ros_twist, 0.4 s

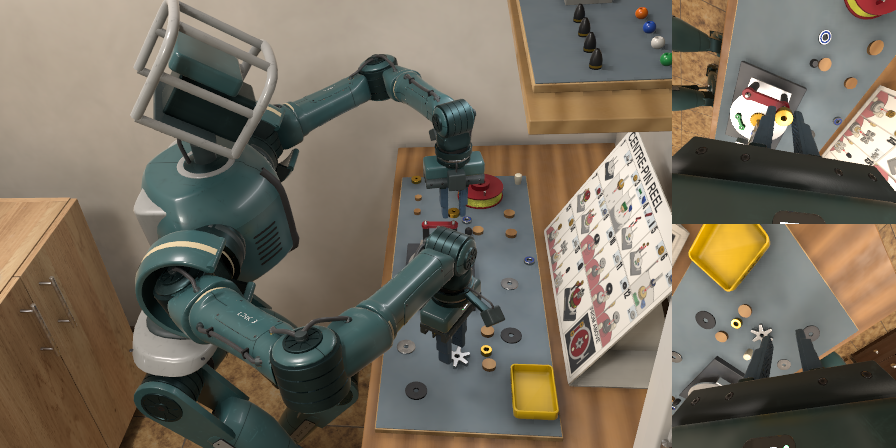R 445 -177 104, 0 0 -100, -51 -86 0, 33. L 449 164 133, 0 0 -100, 99 16 0, 24. Base. Camera 452 -965 976, -17 78 -60, 99 13 -11

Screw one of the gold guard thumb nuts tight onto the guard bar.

right_twist: {linear: {x: 0.000, y: 0.000, z: 0.000}, angular: {x: 0.00, y: 0.00, z: 0.00}}
right_gripper: {position: 0.033}
left_twist: {linear: {x: -0.001, y: -0.003, z: -0.015}, angular: {x: 0.00, y: 0.00, z: 0.00}}
left_gripper: {position: 0.014}
cmd_vel: {linear: {x: 0.000, y: 0.000}, angular: {z: 0.000}}
